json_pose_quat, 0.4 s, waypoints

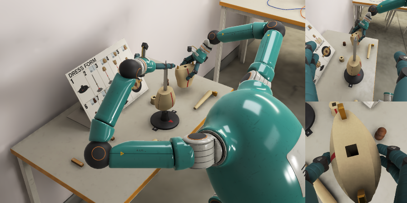R 512 -411 830, 40 47 -79, 75 -67 -2, 73, tips 0 -49 145, 12 40 146, -12 44 147. L 431 0 1130, 19 -90 -39, -98 -20 -1, 126, tips 0 75 145, 12 -74 147, -12 -74 147. Base. Camera -293 1075 1915, 45 -66 -60, -83 -56 0
{"right": {"position": [0.512, -0.411, 0.830], "rotation": [0.142, -0.864, -0.384, -0.294], "gripper": 0.073, "thumb": [0.000, -0.049, 0.145], "index": [0.012, 0.040, 0.146], "middle": [-0.012, 0.044, 0.147]}, "left": {"position": [0.431, 0.000, 1.130], "rotation": [0.347, 0.645, -0.527, 0.431], "gripper": 0.126, "thumb": [0.000, 0.075, 0.145], "index": [0.012, -0.074, 0.147], "middle": [-0.012, -0.074, 0.147]}, "base": [0.000, 0.000, 0.000]}

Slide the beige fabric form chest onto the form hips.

{"right": {"position": [0.515, -0.363, 0.919], "rotation": [0.158, -0.841, -0.433, -0.285], "gripper": 0.059, "thumb": [0.000, -0.021, 0.142], "index": [0.012, 0.018, 0.143], "middle": [-0.012, 0.023, 0.144]}, "left": {"thumb": [0.000, 0.076, 0.145]}}
